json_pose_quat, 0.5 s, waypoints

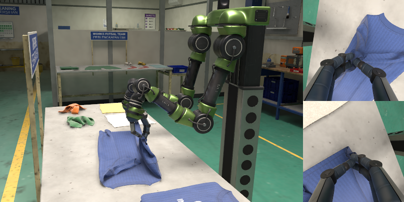R 470 -249 883, -36 0 -93, -88 33 34, 0, tips 0 -4 143, 12 2 146, -12 0 145. L 487 237 959, -29 -1 -96, 86 43 -27, 0, tips 0 5 145, 12 -7 145, -12 -7 146. Base. Camera 649 1519 1441, -15 -96 -23, -99 15 1
{"right": {"position": [0.470, -0.249, 0.883], "rotation": [0.150, 0.570, -0.801, -0.106], "gripper": 0.000, "thumb": [0.000, -0.004, 0.143], "index": [0.012, 0.002, 0.146], "middle": [-0.012, 0.000, 0.145]}, "left": {"position": [0.487, 0.237, 0.959], "rotation": [0.123, -0.529, -0.836, 0.082], "gripper": 0.000, "thumb": [0.000, 0.005, 0.145], "index": [0.012, -0.007, 0.145], "middle": [-0.012, -0.007, 0.146]}, "base": [0.000, 0.000, 0.000]}

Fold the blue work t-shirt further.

{"right": {"position": [0.496, -0.249, 0.868], "rotation": [0.199, 0.560, -0.792, -0.137], "thumb": [0.000, 0.018, 0.129], "index": [0.012, -0.018, 0.135], "middle": [-0.012, -0.016, 0.135]}, "left": {"position": [0.553, 0.237, 0.924], "rotation": [0.183, -0.536, -0.815, 0.124], "thumb": [0.000, -0.019, 0.130], "index": [0.012, 0.011, 0.136], "middle": [-0.012, 0.012, 0.137]}}
